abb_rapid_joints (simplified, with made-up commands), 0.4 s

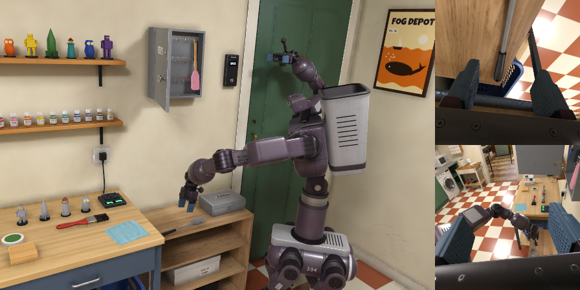R joints 98 134 -29 120 2 43 -28, 336 -264 921, 49 87 -4, 87 -50 -1, 94. L joints 87 41 -98 74 -106 64 -67, 705 181 125, 11 21 -97, -79 61 4, 66. Torso joints 188. Camera 252 1934 1043, 16 -94 -29, -98 -19 7
T_ROB_R: MoveAbsJ [98.3,133.5,-29.3,120.1,2.2,42.8,-28.2], v10, fine, tool0;
T_ROB_R: g_MoveTo 94.0;
T_ROB_L: MoveAbsJ [86.5,40.6,-97.8,74.2,-106.1,64.3,-67.0], v10, fine, tool0;
T_ROB_L: g_MoveTo 65.5;
Set_torso [188.4];

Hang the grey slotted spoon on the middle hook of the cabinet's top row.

T_ROB_R: MoveAbsJ [98.5,133.6,-29.5,120.1,2.2,42.8,-28.4], v10, fine, tool0;
T_ROB_L: MoveAbsJ [81.8,32.5,-101.7,60.1,-114.1,59.9,-66.0], v200, fine, tool0;
T_ROB_L: g_MoveTo 43.9;
